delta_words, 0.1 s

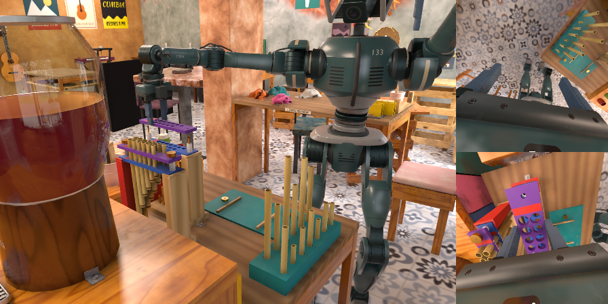R -242 279 1108, 0 100 0, 65 0 76, 47. L 494 3 823, 0 100 0, -96 0 29, 110. Base. Camera 615, -1 34 94, 100 2 0

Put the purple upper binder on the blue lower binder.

R down 8 tipaway 0 close 7 B500500500
